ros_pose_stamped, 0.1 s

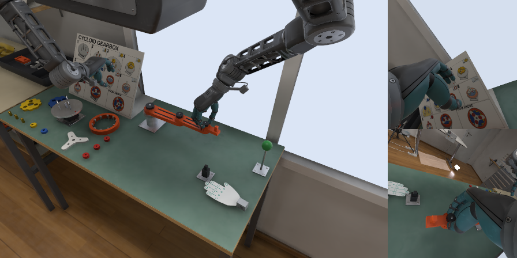R 282 -30 930, 0 -1 -100, -82 57 0, 16, tips 12 32 124, 25 63 125, 6 64 125, -10 40 61. L 221 397 1018, 50 15 -85, -81 -25 -53, 52, tips 15 -14 124, 24 -81 126, 7 -80 125, -10 -40 66. Base. Camera -370 -406 1555, 63 41 -66, 55 -84 0
right_pose: {position: {x: 0.2817, y: -0.0303, z: 0.9303}, orientation: {x: 0.465, y: -0.885, z: 0.003, w: 0.002}}
right_gripper: {position: 0.0162}
right_thumb: {thumb_x: 0.0119, thumb_y: 0.0319, thumb_z: 0.1238}
right_index: {index_x: 0.0247, index_y: 0.0626, index_z: 0.1248}
right_middle: {middle_x: 0.0059, middle_y: 0.0636, middle_z: 0.1248}
right_ring: {ring_x: -0.0098, ring_y: 0.0403, ring_z: 0.0608}
left_pose: {position: {x: 0.2211, y: 0.3975, z: 1.0182}, orientation: {x: -0.774, y: 0.571, z: -0.164, w: 0.219}}
left_gripper: {position: 0.0518}
left_thumb: {thumb_x: 0.0147, thumb_y: -0.0135, thumb_z: 0.1243}
left_index: {index_x: 0.0238, index_y: -0.0806, index_z: 0.1256}
left_middle: {middle_x: 0.0066, middle_y: -0.0801, middle_z: 0.1252}
left_ring: {ring_x: -0.0102, ring_y: -0.0400, ring_z: 0.0660}
base: {forward: 0.0000, left: 0.0000, turn_left: 0.000}

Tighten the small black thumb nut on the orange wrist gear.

right_pose: {position: {x: 0.2827, y: -0.0271, z: 0.9301}, orientation: {x: 0.402, y: -0.916, z: 0.000, w: -0.001}}
right_gripper: {position: 0.0012}
right_thumb: {thumb_x: 0.0181, thumb_y: 0.0478, thumb_z: 0.1189}
right_index: {index_x: 0.0226, index_y: 0.0554, index_z: 0.1224}
right_middle: {middle_x: 0.0063, middle_y: 0.0565, middle_z: 0.1221}
right_ring: {ring_x: -0.0098, ring_y: 0.0408, ring_z: 0.0582}
left_pose: {position: {x: 0.2212, y: 0.3986, z: 1.0183}, orientation: {x: -0.774, y: 0.571, z: -0.164, w: 0.220}}
left_gripper: {position: 0.0522}
left_thumb: {thumb_x: 0.0145, thumb_y: -0.0132, thumb_z: 0.1243}
left_index: {index_x: 0.0238, index_y: -0.0807, index_z: 0.1256}
left_middle: {middle_x: 0.0065, middle_y: -0.0801, middle_z: 0.1251}
left_ring: {ring_x: -0.0102, ring_y: -0.0400, ring_z: 0.0661}
base: {forward: 0.0000, left: 0.0002, turn_left: 0.000}
